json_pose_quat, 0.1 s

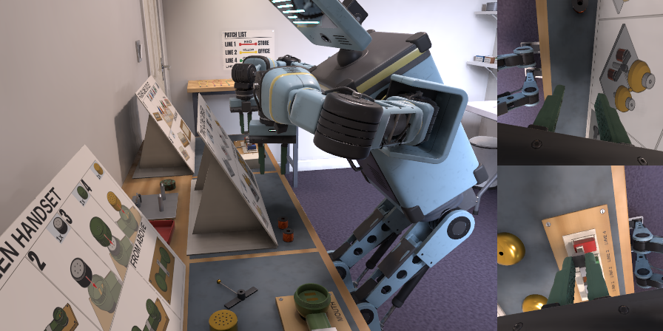R 391 -341 68, 0 0 -100, -100 1 0, 15. L 385 179 104, 1 -1 -100, 98 -20 1, 40. Base. Camera 554 1111 460, -11 -93 -34, -99 13 -3
{"right": {"position": [0.391, -0.341, 0.068], "rotation": [0.000, -0.703, 0.712, 0.002], "gripper": 0.015}, "left": {"position": [0.385, 0.179, 0.104], "rotation": [0.005, 0.773, 0.634, 0.002], "gripper": 0.040}, "base": [0.000, 0.000, 0.000]}

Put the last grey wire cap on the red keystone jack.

{"right": {"position": [0.391, -0.342, 0.065], "rotation": [0.001, -0.703, 0.712, 0.002], "gripper": 0.000}}
